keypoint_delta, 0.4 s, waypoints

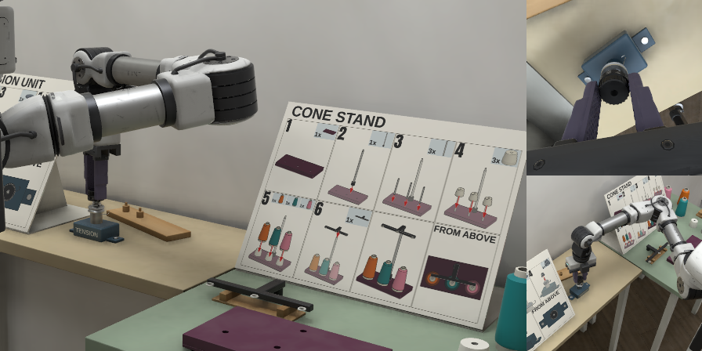R -288 393 1535, 0 100 0, 56 0 -83, 29. Camera 479, 1 23 97, 100 -4 0

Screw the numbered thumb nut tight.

R501500501538500495463500504
